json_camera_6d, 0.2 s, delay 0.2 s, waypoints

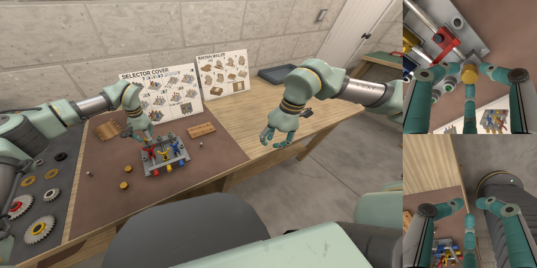R 262 28 507, 0 69 73, -27 70 -66, 24, tips 0 -20 147, 17 10 147, -17 10 147. L -261 23 639, 0 69 72, -97 16 -16, 37, tips 0 27 147, 23 -13 146, -23 -13 147. Base. Head -12 46. Camera 1378, 0 -69 -72
{"right": {"position": [0.262, 0.028, 0.507], "rotation": [0.963, 0.198, -0.185, -0.271, 0.698, -0.663], "gripper": 0.024, "thumb": [0.000, -0.020, 0.147], "index": [0.017, 0.010, 0.147], "middle": [-0.017, 0.010, 0.147]}, "left": {"position": [-0.261, 0.023, 0.639], "rotation": [0.228, 0.703, -0.673, -0.974, 0.165, -0.157], "gripper": 0.037, "thumb": [0.000, 0.027, 0.147], "index": [0.023, -0.013, 0.146], "middle": [-0.023, -0.013, 0.147]}, "base": [0.000, 0.000, 0.000], "head": [-0.215, 0.806]}

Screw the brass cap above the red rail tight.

{"right": {"position": [0.262, 0.028, 0.508], "rotation": [0.964, 0.190, -0.184, -0.265, 0.697, -0.667], "gripper": 0.024, "thumb": [0.000, -0.020, 0.147], "index": [0.017, 0.010, 0.147], "middle": [-0.017, 0.010, 0.147]}, "left": {"position": [-0.261, 0.023, 0.639], "rotation": [0.847, 0.383, -0.369, -0.532, 0.612, -0.585], "gripper": 0.012, "thumb": [0.000, 0.018, 0.147], "index": [0.016, -0.009, 0.146], "middle": [-0.015, -0.009, 0.147]}, "base": [0.000, 0.000, 0.001], "head": [-0.210, 0.806]}
